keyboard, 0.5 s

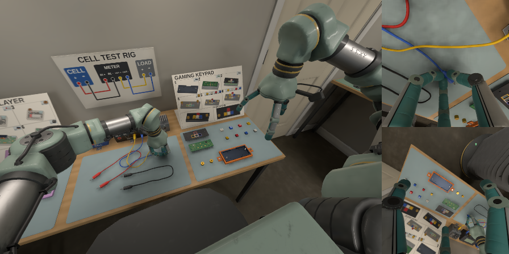R 237 305 347, 0 100 0, -93 0 -37, 142, tips 0 -82 147, 71 41 147, -71 41 147. L -138 574 394, 8 100 1, -3 -1 100, 5, tips 0 12 146, 7 -8 144, -5 -8 144. Base. Camera 589, 0 71 70, 100 0 0

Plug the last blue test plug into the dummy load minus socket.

L> d6 r30 w5 i1 q22 l2 z4
